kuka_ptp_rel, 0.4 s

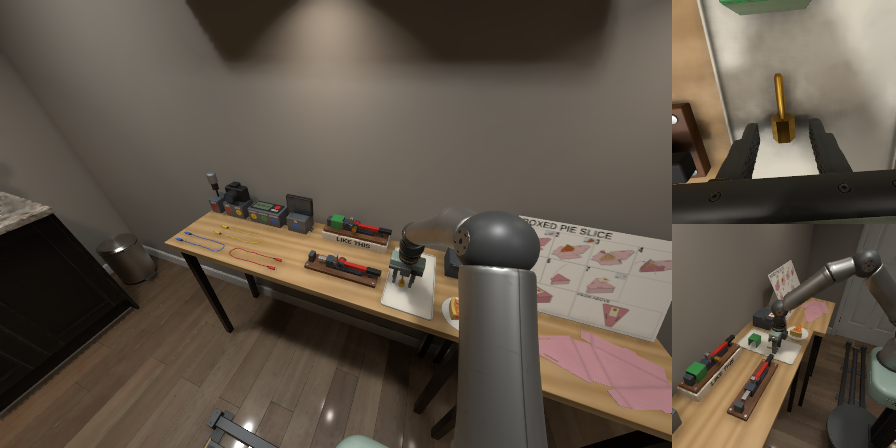R joints -10 42 6 91 -6 47 20, 593 138 26, 0 0 -100, -2 -100 0, 46. Torso joints 502. Camera 14 180 687, 75 28 -60, 35 -94 0

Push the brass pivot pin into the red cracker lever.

PTP_REL {A1 -0.07, A2 0.78, A3 -0.10, A4 0.02, A5 -0.08, A6 -0.79, A7 0.06}
